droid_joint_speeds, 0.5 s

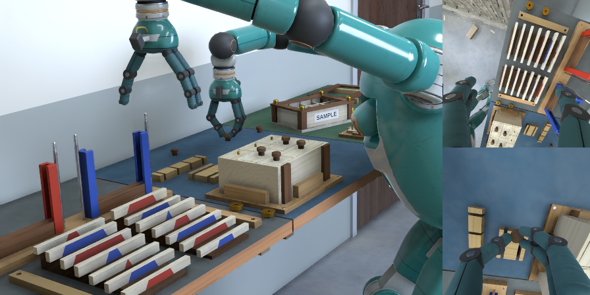R joints 101 73 -67 110 95 -90 -96, 487 -218 107, -1 1 -100, -91 42 1, 11, tips 0 -16 145, 12 12 147, -12 12 146. L joints 135 61 -91 39 -75 109 -16, 620 364 327, -1 0 -100, 91 -41 -1, 126, tips 0 75 145, 12 -74 147, -12 -74 147. Torso joints 393. Base. Camera 517 1694 598, -1 -96 -27, -100 2 -5

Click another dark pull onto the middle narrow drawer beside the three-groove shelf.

[0.26, -0.45, 0.02, 0.17, 0.11, -0.13, 0.67, 1.00, 0.000, 0.000, 0.000, 0.000, 0.000, 0.000, 0.000, 0.000, 0.000, -0.01, 0.00, 0.00, 0.01, 0.00, -0.01, 0.00, 0.00, 0.000, 0.000, 0.000, 0.000, 0.000, 0.000, 0.000, 0.000, 0.000, 0.003, 0.000, 0.000, 0.000]
